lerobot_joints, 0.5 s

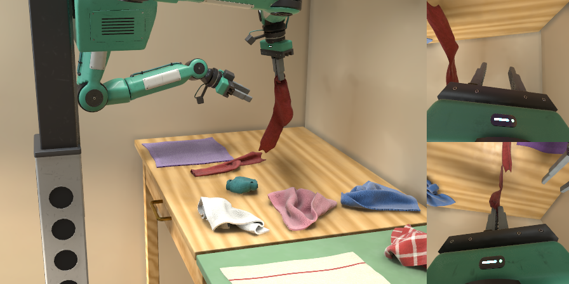R joints 83 -4 -102 71 77 -74 -121, 603 149 440, 16 1 -99, -33 94 -4, 3. L joints -14 0 10 115 19 -40 147, 543 305 348, 88 -5 -46, 17 96 22, 51. Torso joints 886. Base. Camera -136 -1748 846, 25 92 -30, 97 -26 0
{"right_j1.pos": 82.5, "right_j2.pos": -4.2, "right_j3.pos": -101.5, "right_j4.pos": 71.4, "right_j5.pos": 77.2, "right_j6.pos": -74.5, "right_j7.pos": -120.8, "right_grip.pos": 3, "left_j1.pos": -13.9, "left_j2.pos": 0.2, "left_j3.pos": 9.8, "left_j4.pos": 115.0, "left_j5.pos": 18.9, "left_j6.pos": -40.5, "left_j7.pos": 147.3, "left_grip.pos": 46, "t1.pos": 885.6, "forward.pos": 0.0, "left.pos": 0.0, "turn_left.pos": 0.0}

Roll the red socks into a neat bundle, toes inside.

{"right_j1.pos": 82.5, "right_j2.pos": -4.1, "right_j3.pos": -101.5, "right_j4.pos": 71.4, "right_j5.pos": 77.2, "right_j6.pos": -74.4, "right_j7.pos": -121.1, "right_grip.pos": 3, "left_j1.pos": -13.9, "left_j2.pos": 0.2, "left_j3.pos": 9.8, "left_j4.pos": 115.0, "left_j5.pos": 19.0, "left_j6.pos": -40.5, "left_j7.pos": 147.3, "left_grip.pos": 46, "t1.pos": 885.6, "forward.pos": 0.0, "left.pos": -0.1, "turn_left.pos": 0.0}
